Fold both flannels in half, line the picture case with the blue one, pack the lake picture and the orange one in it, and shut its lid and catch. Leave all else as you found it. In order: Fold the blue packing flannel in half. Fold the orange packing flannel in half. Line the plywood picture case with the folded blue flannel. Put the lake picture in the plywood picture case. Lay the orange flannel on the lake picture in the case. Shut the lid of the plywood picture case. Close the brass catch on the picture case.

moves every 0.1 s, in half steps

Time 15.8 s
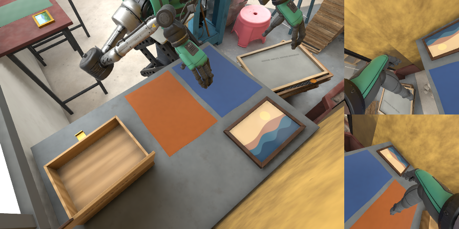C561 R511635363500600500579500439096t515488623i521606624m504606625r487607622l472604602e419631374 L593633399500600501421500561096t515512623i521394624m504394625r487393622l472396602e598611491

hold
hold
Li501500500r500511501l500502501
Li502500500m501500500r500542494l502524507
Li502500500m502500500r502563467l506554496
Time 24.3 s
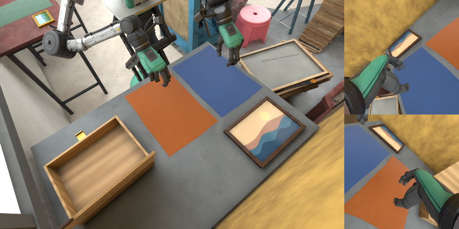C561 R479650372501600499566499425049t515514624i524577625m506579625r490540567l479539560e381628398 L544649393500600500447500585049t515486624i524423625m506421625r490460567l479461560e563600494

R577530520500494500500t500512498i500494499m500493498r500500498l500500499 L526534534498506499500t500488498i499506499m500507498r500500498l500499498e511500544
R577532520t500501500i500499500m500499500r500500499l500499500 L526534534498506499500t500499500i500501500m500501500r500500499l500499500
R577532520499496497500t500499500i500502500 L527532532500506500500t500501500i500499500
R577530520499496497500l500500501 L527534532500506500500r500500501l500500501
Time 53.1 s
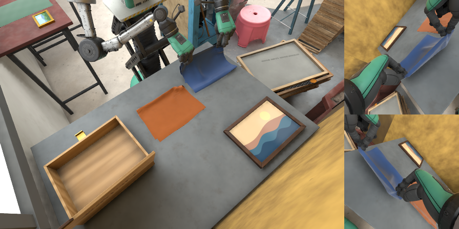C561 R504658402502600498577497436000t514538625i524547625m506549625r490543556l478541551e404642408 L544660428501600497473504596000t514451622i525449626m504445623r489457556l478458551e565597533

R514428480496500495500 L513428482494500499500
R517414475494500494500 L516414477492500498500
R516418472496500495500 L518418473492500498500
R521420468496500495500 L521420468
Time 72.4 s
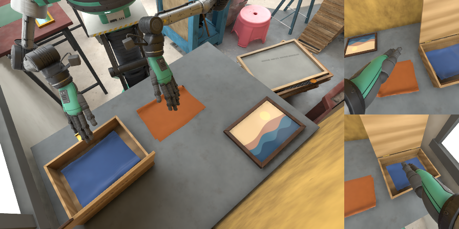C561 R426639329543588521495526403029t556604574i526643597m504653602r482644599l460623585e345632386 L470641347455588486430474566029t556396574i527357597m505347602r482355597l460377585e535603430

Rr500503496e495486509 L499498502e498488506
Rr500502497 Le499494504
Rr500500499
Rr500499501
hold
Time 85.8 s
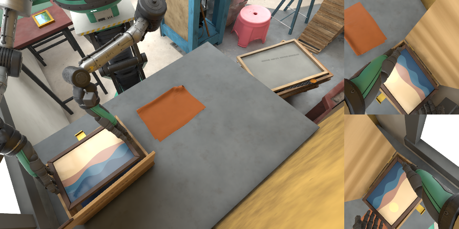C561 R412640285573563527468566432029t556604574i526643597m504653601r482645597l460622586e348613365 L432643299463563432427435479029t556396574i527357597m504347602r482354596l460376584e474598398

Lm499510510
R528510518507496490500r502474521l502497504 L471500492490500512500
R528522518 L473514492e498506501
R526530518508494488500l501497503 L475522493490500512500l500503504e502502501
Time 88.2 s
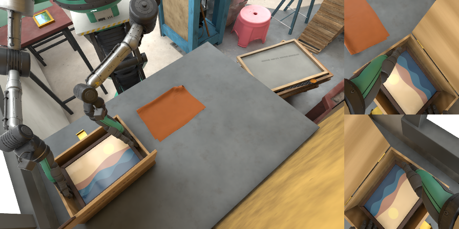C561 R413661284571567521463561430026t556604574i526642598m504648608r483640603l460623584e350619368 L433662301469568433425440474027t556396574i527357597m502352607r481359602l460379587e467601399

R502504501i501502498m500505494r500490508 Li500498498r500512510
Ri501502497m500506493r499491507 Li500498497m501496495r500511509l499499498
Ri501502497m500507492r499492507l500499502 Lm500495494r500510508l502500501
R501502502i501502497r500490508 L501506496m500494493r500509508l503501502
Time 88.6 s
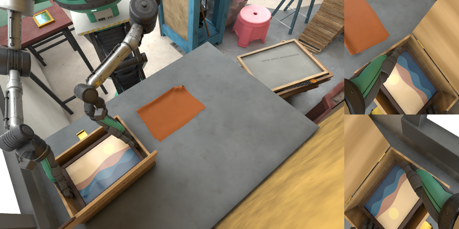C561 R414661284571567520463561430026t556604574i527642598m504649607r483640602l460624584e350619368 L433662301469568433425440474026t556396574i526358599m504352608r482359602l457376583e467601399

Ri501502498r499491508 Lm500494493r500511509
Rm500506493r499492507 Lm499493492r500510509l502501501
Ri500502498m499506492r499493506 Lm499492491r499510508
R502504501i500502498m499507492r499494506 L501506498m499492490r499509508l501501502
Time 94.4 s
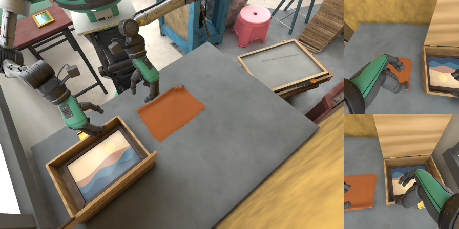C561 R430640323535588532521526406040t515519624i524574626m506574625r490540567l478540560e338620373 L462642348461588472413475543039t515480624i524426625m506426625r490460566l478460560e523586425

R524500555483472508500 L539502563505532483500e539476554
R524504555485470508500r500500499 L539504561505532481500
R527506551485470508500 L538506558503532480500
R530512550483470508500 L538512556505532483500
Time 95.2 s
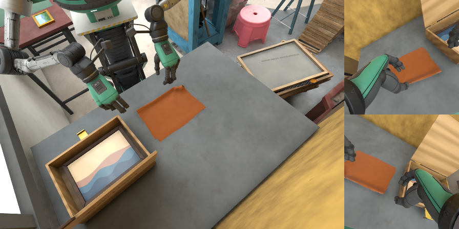C561 R443647344512598518559508419040t515519624i524574626m506575625r490540566l479539560e342623374 L480649372480598493439493579040t515481624i524426625m506426625r490460566l478460560e536582451

R544536543481468507500 L543538541503532480500
R544540541483468510500 L543540541503530480500
R543546541483468510500 L541546538504530478500e505498547
R537550537483472508500 L536552533503528480500
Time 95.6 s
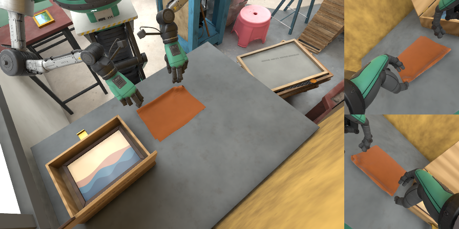C561 R452657353502600506576502435040t515519624i524574626m506575625r490540566l479539560e348625374 L490658381494600499459498591040t515481624i524426625m506426625r490460566l478460560e538582463

R528556526486480504500 L528554525502522486500
R518562517493488502500 L518562517502512492500
R507570510498494501500e501512511 L508570508
R501570502 L501570502
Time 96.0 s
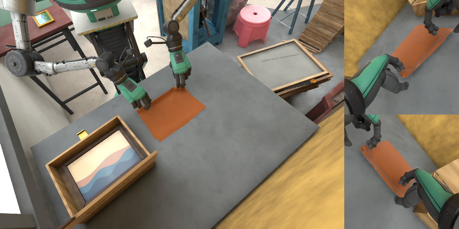C561 R456671356499600501581501441040t515519624i524574626m506575625r490540566l479539560e351628376 L494673384499600501466499594040t515481624i524426625m506426625r490460566l478460560e537585465

R498554499 L500552500500500500500
R499532502 L500532500
R499514502 L499514502
L499508504500500500500
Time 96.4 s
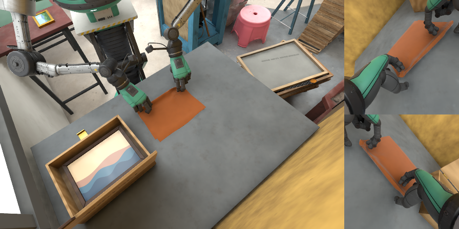C561 R456676356500600500581500441040t515519624i523573625m506574625r490540566l479539560e351630378 L494678384500600500466500594040t515481624i523426625m506426625r490460566l478460560e537589462

Ri500501500m501500500 Li500499500
Ri500501500
Rt500504500i500497500m500497500 L499506502t500495500i500503500m500503501
R498506499t500505500i500496500m500496500 Li500504500m500504501
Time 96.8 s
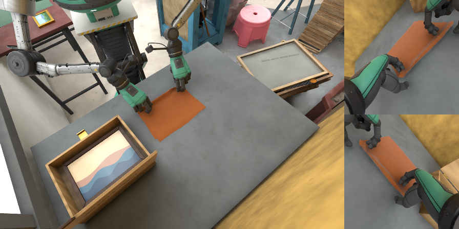C561 R456676356501600500581500441036t515521624i523572625m506573625r490540566l479539560e350630378 L494678383500600499467501594036t515478624i523427625m506427625r490460566l478460560e537589463

R501504498 L502504501t500495500
Rt500504500i500496500m500496500 Lt500496500i500504500m500504500
Rt500504500i500496500m500496500 Lt500496500i500504500m500504500
Ri500496500m500496500 Lt500496500i500504500m500504500
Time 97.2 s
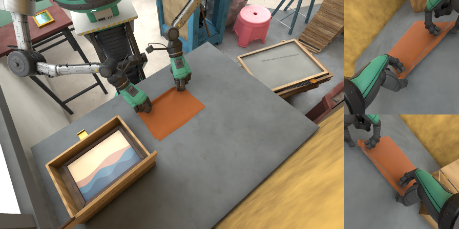C561 R456676355501600500581500441027t516526624i524569625m506568625r490540566l479539560e351630378 L494678383500600500467500594026t515473624i524432625m506432625r490460566l478460560e537589462

Rt499504500i500496500m500496500 Lt500496500i500504500m500504500
Rt499504500i500496500m500496500 Lt500496500i500504500m500504501
Rt500504500i500496500m500496500 Lt500496500i500504500m500504501
Rt500504500i500495500m500496500 Lt500496500i500504500m500504500
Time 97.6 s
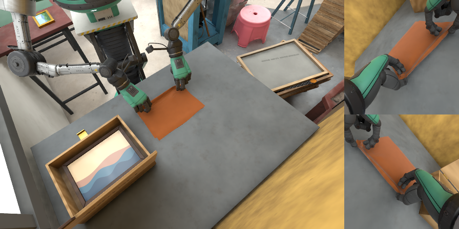C561 R456676355501600501581500441019t515531624i524566625m506563625r490540566l479539560e351630378 L494678383500600500467500594017t515468624i524436625m506436625r490460566l478460560e537589462

Rt500504500i500495500m500496500 Lt500496500i500504500m500505500
R496506501t500504500i500494500m500496500 Lt500496500i500504500m500505500
Rt500504500i500494500m500496500 Lt500495500i500505500
Rt500504500i499493499m500496500 Lt500495500i500505500m500505500
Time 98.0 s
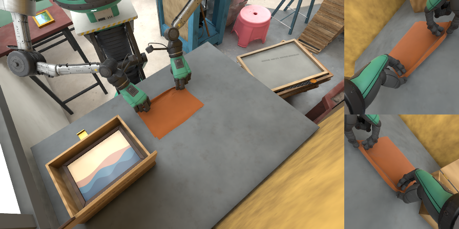C561 R456676356501600500581500441009t515536624i525561626m506558625r490540566l479539560e351630378 L494678383500600500467500594008t515464625i524440626m506441625r490460566l478460560e537589462

Rt500504500i499492499m500495500 Lt500495500i500505500
Rt500505500i499493499m500495500 Lt500494499i500506500m500505500
Rt500505500i499498500m500495500 L499506502t500492499i499507499m500505500
R498506501t499506500m500495500 Lt500496499i499501499m500506500
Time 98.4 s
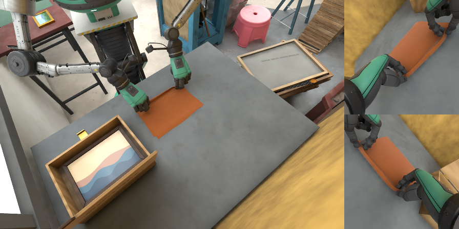C561 R456676356501600501581500441002t516538625i524557626m507555626r490540566l479539560e351630378 L494677383499600500467500594004t515463626i525444626m507445626r490460566l478460560e537589462

R498504499t499508499m500496499 L499504502m500506500
R501494498i500497499 L500494500m500504499
R502478494t501520492i498489496m499490495r500500498l500501499 L501478496t501484495i498508498m499505497r500500499l501500499e502486501
R507458491498500499500t503532483i497483493m498483491r500500497l500500497 L507458491498500499500t503471488i497515495m498511493r500500497l501500498e502480507
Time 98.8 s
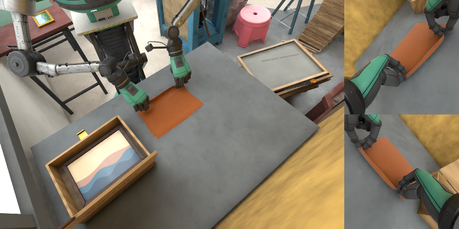C561 R457673355500600501581501441000t516542625i523555625m507553626r490540565l479539559e351629377 L494674383499600500467500594000t515460625i523445625m506448626r490460566l479460559e537587462

R510440486497500497500t504539477i496480491m498480488r500500497 L510442488t505461478i496520491m498517488l501500497e504474514
R513428483497500495500r500500497l501500497 L513428485496500499500t506462478r500500497
R513430483497500495500r500500497 L513428483494500498500r500500497l500500498
R507460490r500500497l501501498 L507458490496500499500i497520490r500500497l500500498
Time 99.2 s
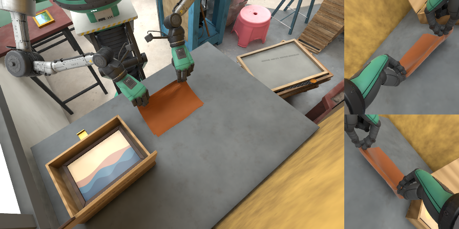C561 R459659352503600498581496441000t515543624i522555625m505551625r490540561l479539555e353626374 L496660379500600497467503594000t514458624i522445626m506448625r490460562l479460556e538582467

R501488496r500500497l500500498 Lr500500497l500500498
Rl500500498 Li497521490r500500497l500499498
Rr500501497l500500498 Lm499517489l500499498
Rl500501498 Lr500499498l500499498
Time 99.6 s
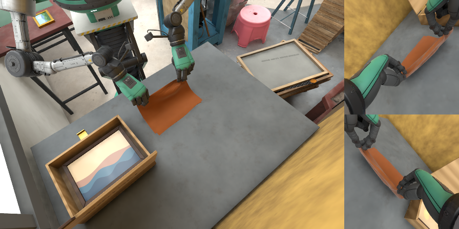C561 R459659352503600498581497441000t515543624i522555625m505551625r490540558l479540553e354626373 L497660379501600497467503594000t516452622i524449624m506450624r490460559l478459553e538582467

Li495520491l500499498
Rr499501499l500501499 Lt504470482m499515491r500499498l500499498
Rl500501499 Lr499499499
Rr500502499 Lt504471482r499499499
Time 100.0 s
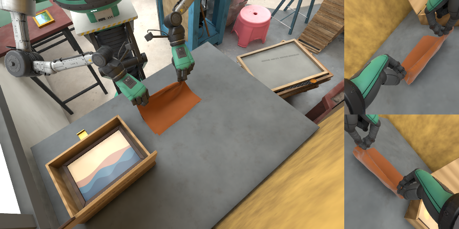C561 R459659352503600498581497441000t515543624i522555625m505551625r490541557l478541551e353626373 L497660379501600497467503594000t516450621i522446626m506450624r490459557l478458551e538582467

Lr500498499
hold
hold
hold
R507462491499500498500 L507462491496500499500
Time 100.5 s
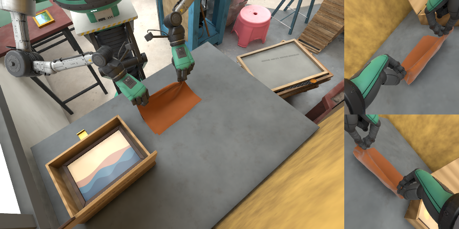C561 R459658351503600498581497441000t515543624i522555625m505551625r490543556l478541551e353626373 L497659379501600497467503594000t516450621i522446626m506450624r490457556l478458551e538582467

R512426480497500495500 L514426481494500498500
R510416472495500495500 L511416474492500498500
R503428466495500495500 L501426467492500498500
R491438452497500495500 L488438453
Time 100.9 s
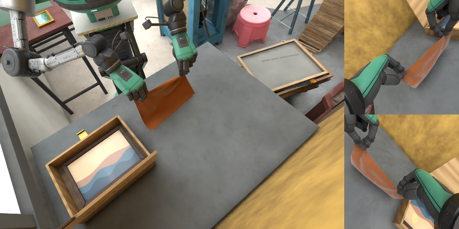C561 R461641345507600495581491442000t515543624i522555625m505551625r490543556l478541551e356622369 L498643373502600491467509594000t516450621i522446626m506450624r490457556l478458551e538578469

R474450437e481468478 L474450439499498498500e497480431
R461462425501498498500 L460462427499498498500e492478409
R453470416499498498500 L452468420
R449474415 L448472419498498499500m499515491
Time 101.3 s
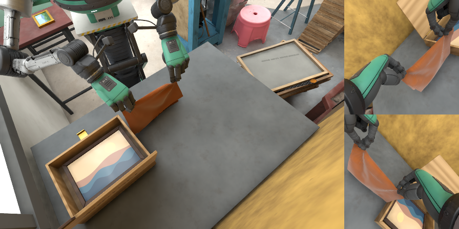C561 R452633328509599494581490443000t515543624i522555625m505551625r490543556l478541551e351616365 L489635356503600491466510593000t516450621i522446626m506450624r490457556l478458551e536574451

R449472415499498498500 L448472419
R450474418 L450474420498498499500
R450474418 L450474420498498499500i497520490
R451474416 L448474419496498499500e452488420
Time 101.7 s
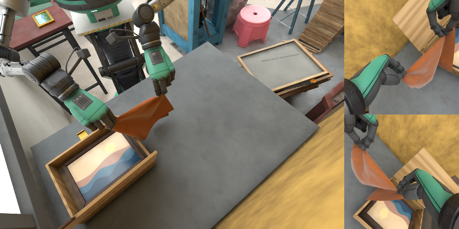C561 R441628310510599494582489444000t515543624i522555625m505551625r490543556l478541551e346610363 L478629339503599490464511593000t516450621i522446626m505451624r490457556l478458551e528573430

R451474416498498499500 L450474420e446486425
R448472417 L450472420496498499500e443490430
R448474419499498498500 L449472421e439492435
R450474418 L450472420e432492437
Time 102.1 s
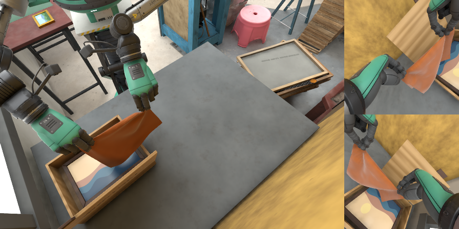C561 R430622291511599494583487445000t515543624i522555625m505551625r490543556l478541551e345605361 L467624321504599489463512592000t516450621i522446626m505451624r490457556l478458551e515570415

R451474416 L450472418496498499500
R450474418498498499500 L450472420
R450474418 L450472420496498499500
R448472417 L450472418
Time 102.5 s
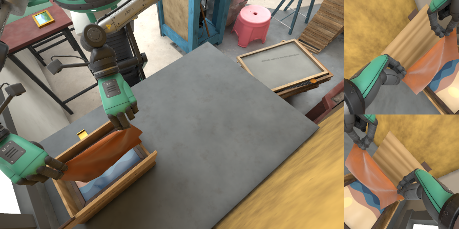C561 R420616273512599494583486447000t515543624i522555625m505551625r490543556l478541551e351597357 L456618303505599488462513591000t516450621i522446626m505451624r490457556l478458551e497570402

R451474422498500499500 L455476425496498499500
R469486454 L473484455
L492494483
R500498500
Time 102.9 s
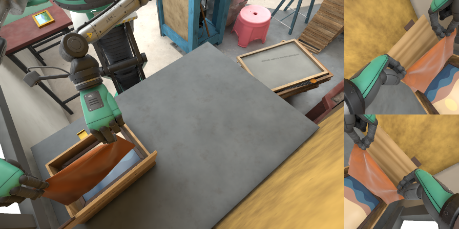C561 R415614265513599493584486447000t515543624i522555625m505551625r490543556l478541551e357589354 L450615295505599487461513591000t516450621i522446626m505451624r490457556l478458551e483570397

L503498503
hold
hold
hold
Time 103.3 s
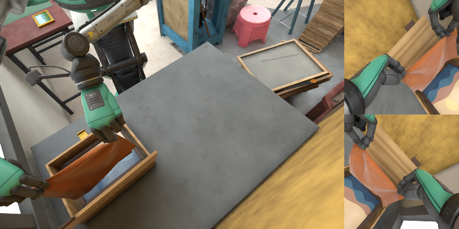C561 R415614265512599493583486447000t515543624i522555625m505551625r490543556l478541551e357589354 L450615295505599487461514591000t516450621i522446626m505451624r490457556l478458551e484570397

hold
hold
hold
hold
